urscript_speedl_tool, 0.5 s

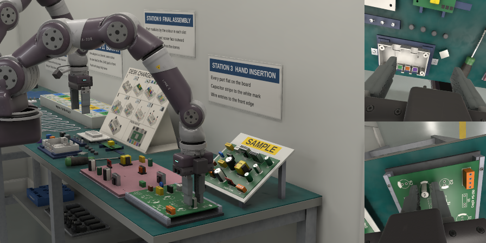R 23 521 1500, 0 100 -1, -87 0 -50, 23. L -374 401 2161, 0 100 0, 51 0 -86, 94. Base. Camera 555, 0 21 98, 100 1 0

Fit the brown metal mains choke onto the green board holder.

speedl(in_tool([-0.110, -0.011, -0.080, 0.00, 0.00, 0.00]), a=5) # right
rq_move(185) # right
speedl(in_tool([0.000, 0.000, 0.000, 0.00, 0.00, 0.00]), a=5) # left
rq_move(0) # left
set_base([0.000, 0.000, 0.000])
